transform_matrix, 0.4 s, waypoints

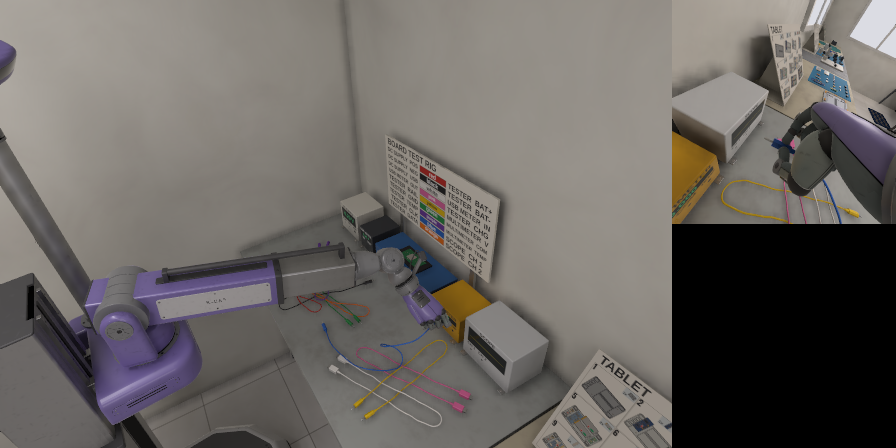R 734 -309 182, 31 -3 -95, -5 -100 1, 0, tips 17 38 104, 20 57 105, 7 33 70, -8 29 64, -17 31 56. Base. Camera 167 -891 1098, 37 73 -57, 85 -52 -12
matrix: 0.949 -0.046 0.311 0.734 -0.040 -0.999 -0.027 -0.309 0.312 0.014 -0.950 0.182; gripper: 0.000; thumb: 0.017 0.038 0.104; index: 0.020 0.057 0.105; middle: 0.007 0.033 0.070; ring: -0.008 0.029 0.064; little: -0.017 0.031 0.056
base: 0.000 0.000 0.000

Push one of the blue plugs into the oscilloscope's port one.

matrix: 0.952 -0.043 0.302 0.761 -0.038 -0.999 -0.023 -0.339 0.303 0.011 -0.953 0.074; thumb: 0.021 0.059 0.082; index: 0.022 0.041 0.095; middle: 0.007 0.033 0.069; ring: -0.008 0.029 0.063; little: -0.017 0.031 0.058
base: 0.000 -0.001 0.000
